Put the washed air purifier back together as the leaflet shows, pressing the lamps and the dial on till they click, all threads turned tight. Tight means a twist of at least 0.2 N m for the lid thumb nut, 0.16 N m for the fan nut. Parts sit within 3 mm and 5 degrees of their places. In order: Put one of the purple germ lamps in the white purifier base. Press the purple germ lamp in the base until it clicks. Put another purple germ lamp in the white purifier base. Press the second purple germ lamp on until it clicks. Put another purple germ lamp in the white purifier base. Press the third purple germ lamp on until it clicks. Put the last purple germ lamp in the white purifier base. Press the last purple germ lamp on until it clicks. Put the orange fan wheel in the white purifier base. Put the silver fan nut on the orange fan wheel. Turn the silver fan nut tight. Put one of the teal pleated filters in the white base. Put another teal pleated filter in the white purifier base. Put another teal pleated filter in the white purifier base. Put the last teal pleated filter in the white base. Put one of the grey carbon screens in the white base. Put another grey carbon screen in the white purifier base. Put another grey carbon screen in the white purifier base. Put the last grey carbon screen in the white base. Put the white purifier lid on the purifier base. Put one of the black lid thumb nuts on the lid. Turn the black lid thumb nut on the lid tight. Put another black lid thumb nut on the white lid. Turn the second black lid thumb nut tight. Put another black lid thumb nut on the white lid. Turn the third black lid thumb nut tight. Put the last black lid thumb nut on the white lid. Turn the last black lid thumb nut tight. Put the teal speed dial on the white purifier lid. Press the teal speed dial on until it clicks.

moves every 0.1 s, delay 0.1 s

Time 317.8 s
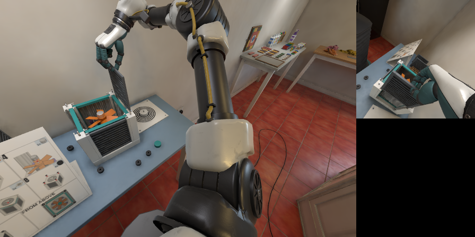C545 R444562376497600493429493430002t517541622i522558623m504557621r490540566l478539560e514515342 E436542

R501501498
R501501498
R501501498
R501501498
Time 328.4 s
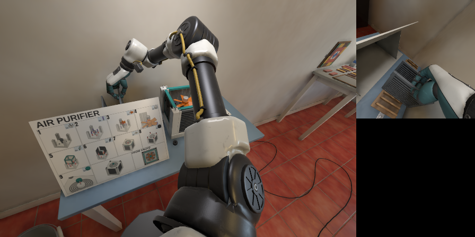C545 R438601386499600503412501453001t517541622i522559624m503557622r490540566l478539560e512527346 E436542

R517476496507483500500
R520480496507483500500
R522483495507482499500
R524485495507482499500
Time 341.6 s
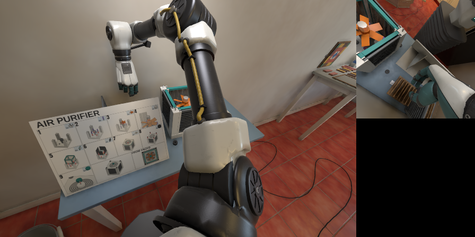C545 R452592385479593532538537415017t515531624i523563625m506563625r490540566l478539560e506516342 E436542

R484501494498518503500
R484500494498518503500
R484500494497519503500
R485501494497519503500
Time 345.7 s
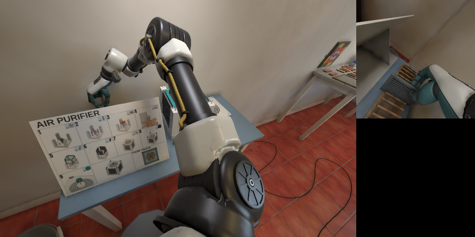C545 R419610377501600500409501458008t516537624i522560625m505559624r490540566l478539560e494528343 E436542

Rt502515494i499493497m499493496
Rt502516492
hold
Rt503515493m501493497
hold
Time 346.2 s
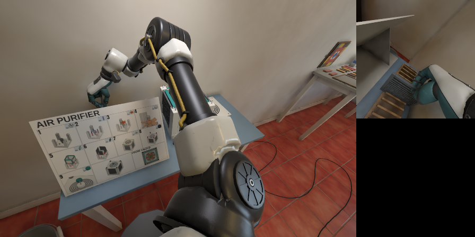C545 R419610377501600500409501458002t516541622i521558624m503558623r490540566l478539560e494528343 E436542

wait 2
R501492498
R501483498
R503470498500502501500
R505460499500505501500
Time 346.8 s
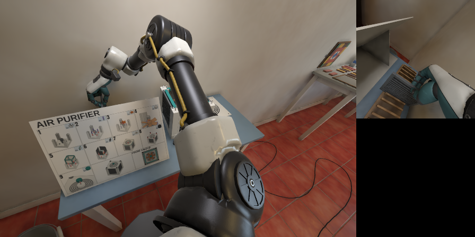C545 R419608377500600500409500458002t516541622i521558624m504558623r490540566l478539560e495527343 E436542

R511452498500509501500
R518451497500513500500
R522450497499515501500
R523451498499516501500
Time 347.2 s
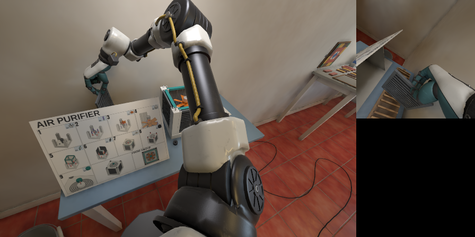C545 R423589377499600500405499470001t517541622i521559624m504556623r490540566l478539560e507517342 E436542

R523451498499516501500
R523451497500516500500
R523450497500516500500
R523451497499515501500
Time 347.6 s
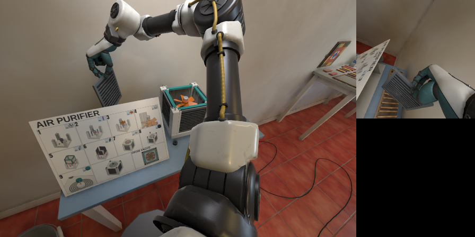C545 R433569377497600500400497493001t518541622i521559624m504556623r490540566l478539560e525512340 E436542

R523451497499515501500
R523452497500516500500
R522454497500516500500
R519459497500514501500
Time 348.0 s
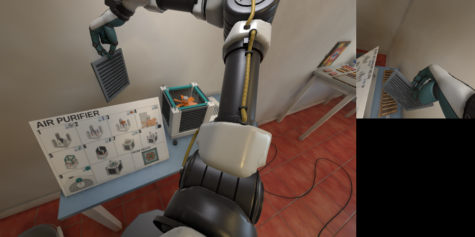C545 R442548376495600501401495517001t518541622i521559624m504556623r490540566l478539560e537509336 E436542

R513472497500510501500
R507485498500506500500
R502493499500503499500
hold
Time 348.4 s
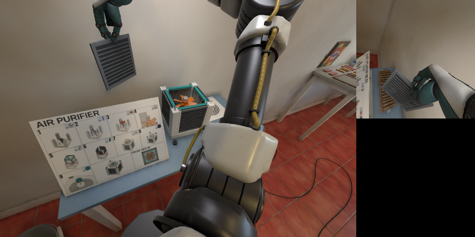C545 R448536376494600501405494532001t518541622i521559624m504556623r490540566l478539560e541506332 E436542

hold
hold
B500500499
B498501491
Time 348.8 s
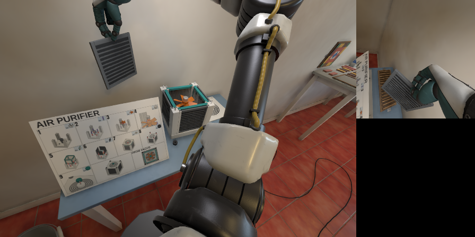C545 R448536376495600501406495533001t518541622i521559624m504556623r490540566l478539560e541505332 E436542

B496502475
B494504459
B492505446
B490505438
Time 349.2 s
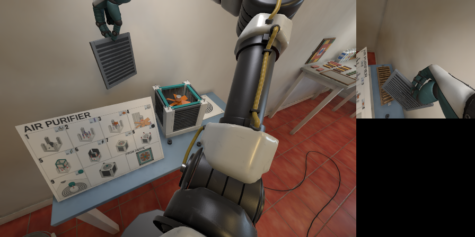C545 R448536376495600501406495533001t518541622i521559624m504556623r490540566l478539560e542505331 E436542

B489506435
B490506439
R499499498 B492505447
B494503459
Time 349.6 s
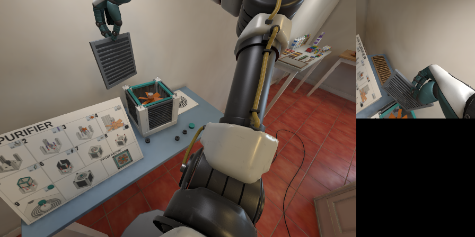C545 R448536376495600501406495533001t518541622i521559624m504556623r490540566l478539560e540505332 E436542

B496502476
hold
hold
hold
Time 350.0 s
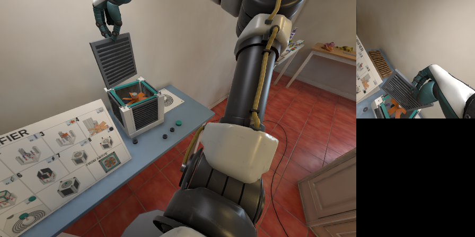C545 R448536376495600501406494533001t518541622i521559624m504556623r490540566l478539560e541505332 E436542

hold
hold
hold
R501500498
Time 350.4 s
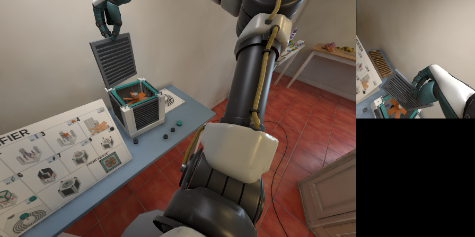C545 R448536376495600501406495533001t518541622i521559624m504556623r490540566l478539560e541505332 E436542

R499506499e499510503
R499515499e498519503
R499523499500500499500e499527505
R499525500e500530506
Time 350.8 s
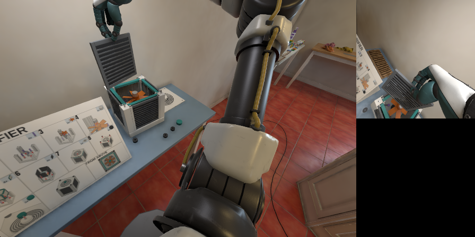C545 R449537376495600501406495533001t518541622i521559624m504556623r490540566l478539560e542506332 E436542

R499523499e500530505
R501520498e500530505
R501518497e500529504
R501517498e501529504
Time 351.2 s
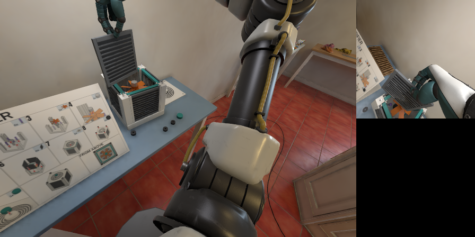C546 R454538374496600501406496533001t518541622i521559624m504556623r490540566l478539560e547507331 E436542

R502513498e500527503
R503505497e500520501
R503498497500500501500
R502495497
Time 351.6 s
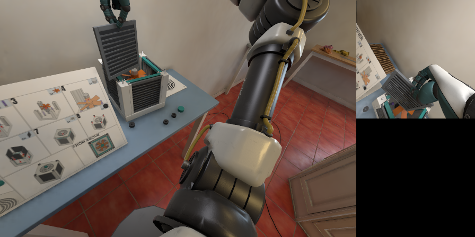C547 R460534371496600501406495533001t518541622i521559624m504556623r490540566l478539560e553507329 E436542

R501497498
hold
hold
R498499504500502500500
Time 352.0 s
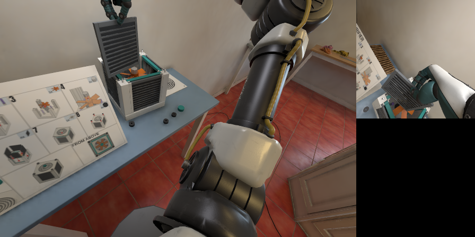C547 R460533371495600501406495533001t518541622i521559624m504556623r490540566l478539560e553507329 E436542

R497499510500504500500
R494499521500507500500
R491499532501510501500
R488499541501512501500
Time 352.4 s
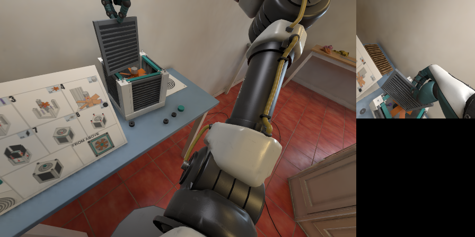C547 R459533376495600501408495539001t518541622i521559624m504556623r490540566l478539560e550505329 E436542

R487499544501513501500
R486499546501513501500
R487499545501513501500
R488500541501512501500
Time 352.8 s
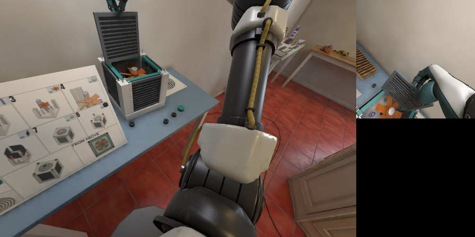C547 R453533395494600503417494555001t518541622i521559624m504556623r490540566l478539560e535502331 E436542

R490503535502511501500
R494506521502508501500
R498508509501504501500
hold
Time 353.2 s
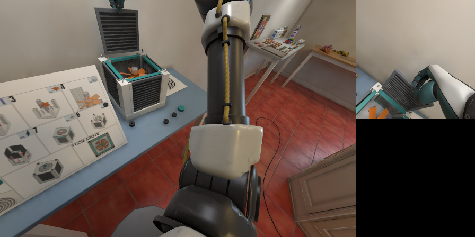C547 R449535411494600505427492567001t518541622i521559624m504556623r490540566l478539560e522505334 E436542

R501501499
hold
hold
hold
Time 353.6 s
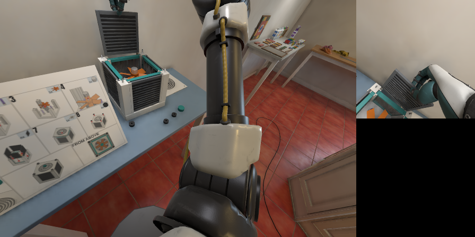C547 R448537412493600505427491568001t518541622i521559624m504556623r490540566l478539560e521506335 E436542

hold
hold
hold
hold
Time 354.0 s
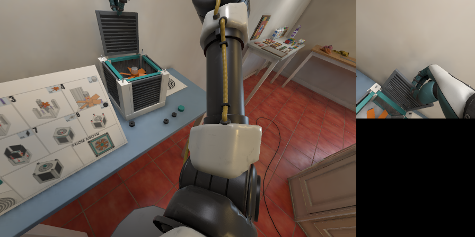C547 R448537412493600505427491568001t518541622i521559624m504556623r490540566l478539560e521506335 E436542

hold
R502498497501498501500
R503498497501496501500
R503498497502495501500
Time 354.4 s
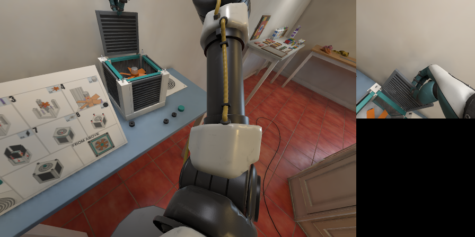C547 R449537412493600505427491567001t518541622i521559624m504556623r490540566l478539560e522506335 E436542

R502499497502496501500
R502498497501497501500
R501498497500498501500
hold
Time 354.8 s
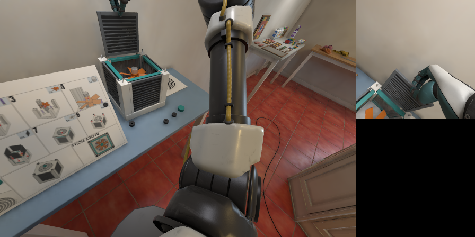C547 R449537411491599507423488563001t518541622i521559624m504556623r490540566l478539560e524507335 E436542

hold
R501498498
hold
hold
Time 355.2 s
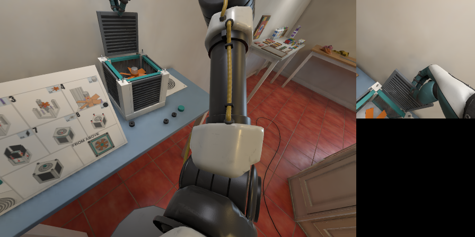C547 R449537411490599507422488562001t518541622i521559624m504556623r490540566l478539560e525507335 E436542

hold
hold
R501499498
R502500498
R502501498
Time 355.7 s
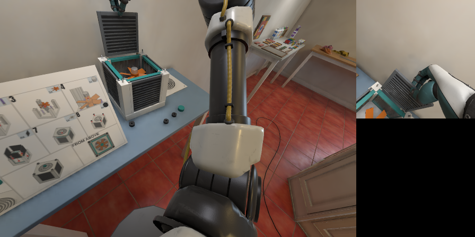C547 R449537411490599507422488562001t518541622i521559624m504556623r490540566l478539560e525507335 E436542

R501501498
R500501497
R500501497
R501501498
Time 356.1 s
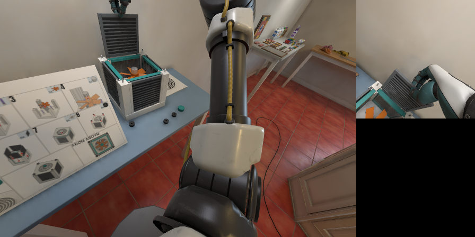C547 R449539411490599507422488562001t518541622i521559624m504556623r490540566l478539560e525507335 E436542

R501501498
R501501498
R501500498
R501500498
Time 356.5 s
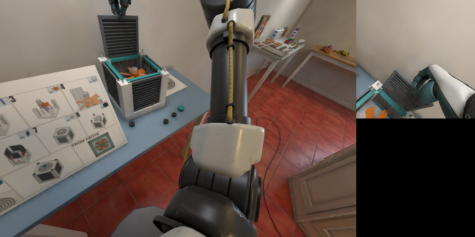C547 R449540411490599507422488562001t518541622i521559624m504556623r490540566l478539560e526508336 E436542

hold
hold
hold
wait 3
R501503498
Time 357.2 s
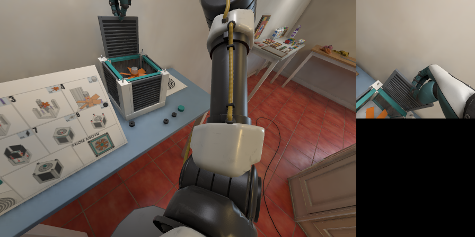C547 R450541411490599507422488562001t518541622i521559624m504556623r490540566l478539560e526508336 E436542

R501510498
R501521498
R500530498
R500535498
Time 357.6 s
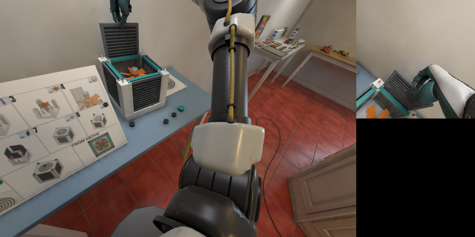C547 R450548411490599507422488562001t518541622i521559624m504556623r490540566l478539560e528509337 E436542

R500537498
R501538498499500499500
R501537497
R501530498
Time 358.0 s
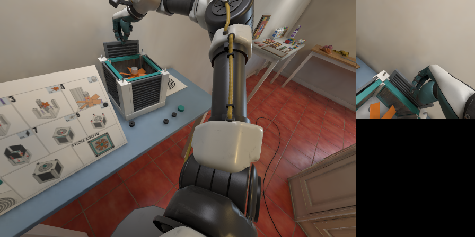C547 R449565411491599506422490562001t518541622i521559624m504556623r490540566l478539560e531515339 E436542

R501522498
R501514497
R500509498
hold
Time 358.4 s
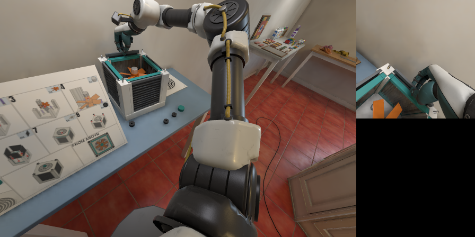C547 R449575411491599506422490562001t518541622i521559624m504556623r490540566l478539560e532519341 E436542

R501500498
Rt501512495
hold
Rt501509496i500494498m500496498
Rt500503499i500498499m500499499
Rt500499500i500501500m500501500
Rt500497500i500503500m500503500
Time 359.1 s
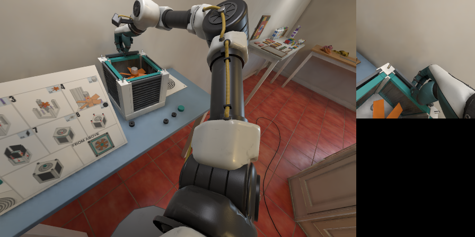C547 R449575412491599506422489562002t518541621i521560624m503557623r490540566l478539560e531519342 E436542

Rt500495500i500505500m500505500
Rt498476502i500519500m500519501
Rt498459502i501527501m501527502
Rt497454501i502519501m502522502
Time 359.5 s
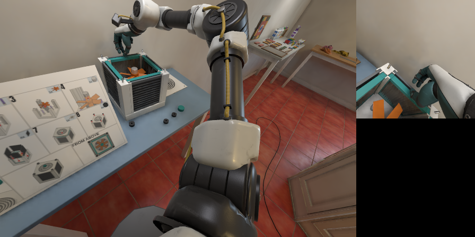C547 R449575412491599506423489562024t518533621i522574625m503570624r490540566l478539560e531519342 E436542

Rt497459498m502512501
Rt499491499i501501500
Rt501509502
Rt500514503m501501500
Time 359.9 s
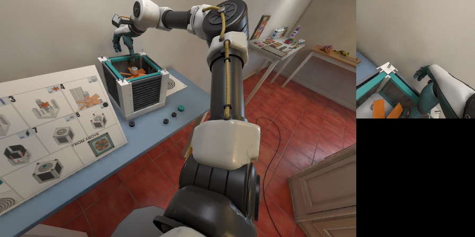C547 R449576411491599506422490562078t515494622i523587625m505587625r490540566l478539560e531519341 E436542

R501496497
R501492498
R501485498
R500474498
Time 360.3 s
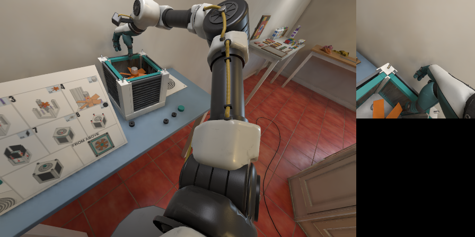C547 R449574411491599506422490562068t515505625i523587625m506588625r490540566l478539560e531519341 E436542

R500467497
R501470497
R501480498
R501489499
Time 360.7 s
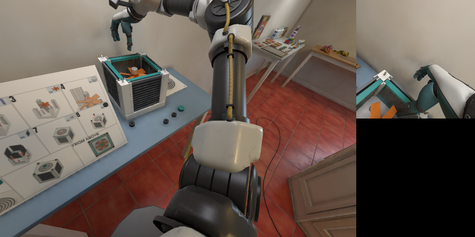C547 R449563411491599506422489562068t515505625i523587625m506588625r490540566l478539560e531515340 E436542

hold
R501498498
hold
hold
B500495497
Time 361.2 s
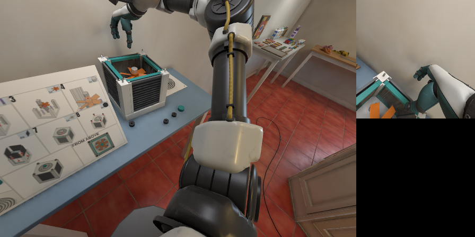C547 R449561411491599506422490562068t515505625i523587625m506588625r490540566l478539560e530514339 E436542

B499485491
B498475485
B497467480
B497461477
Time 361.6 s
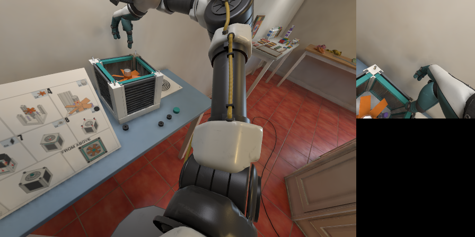C546 R450561412491599506422490562068t515505625i523587625m506588625r490540566l478539560e529515339 E436542

B496456475
B496456474
B496458474
B496462477
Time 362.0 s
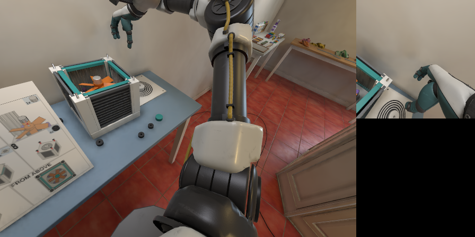C547 R450562411491599506422490562068t515505625i523587625m506588625r490540566l478539560e528514337 E436542

B497468481
B498477486
B499487492
hold
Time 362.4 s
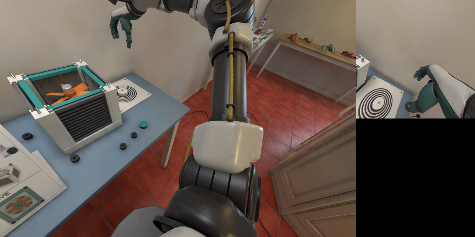C547 R449561411491599506422490562068t515505625i523587625m506588625r490540566l478539560e529514337 E436542

hold
hold
hold
hold
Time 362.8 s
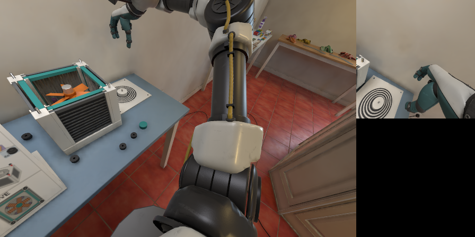C547 R449561411491599506422490562068t515505625i523587625m506588625r490540566l478539560e530514339 E436542

hold
hold
hold
R500502497500498500500
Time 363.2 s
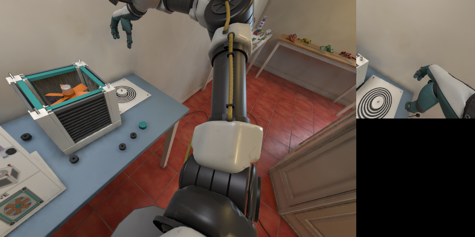C547 R449561411491599506422490562068t515505625i523587625m506588625r490540566l478539560e530514339 E436542

R500508496500495499500
R499521493499490498500
R497533489499486498500
R495544486499483498500
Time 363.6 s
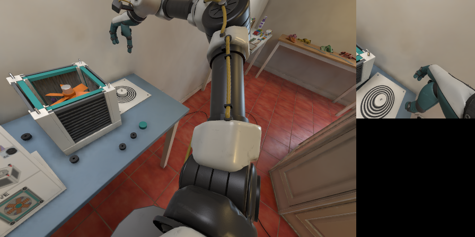C547 R449568410493600504416492553068t515505625i523587625m506588625r490540566l478539560e530516340 E436542

R495547485499482497500
R495548485499481497500
R495547485499482497500
R496546486500483497500
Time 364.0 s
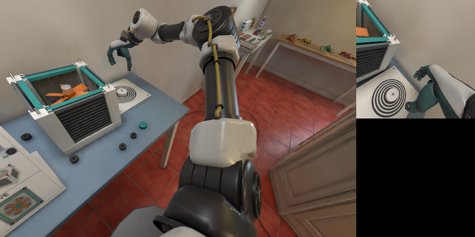C547 R446589404497600500404497529068t515505625i523587625m506588625r490540566l478539560e527523343 E436542

R497541487500484498500
R498531491500489499500
R499519495501494499500
R501507498
